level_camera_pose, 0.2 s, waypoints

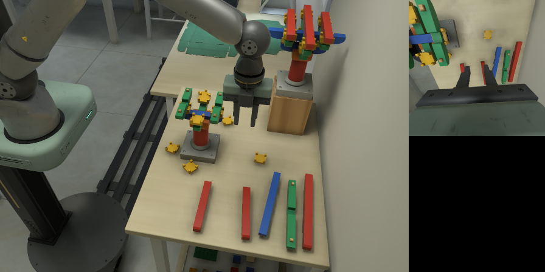R 109 559 626, 3 100 -1, 98 -3 -19, 31. Base. Camera 1524, 1 70 71, 100 -1 0
R527640406503600499598497481031 B500500500

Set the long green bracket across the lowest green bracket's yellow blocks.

R536646398505600498598494481031
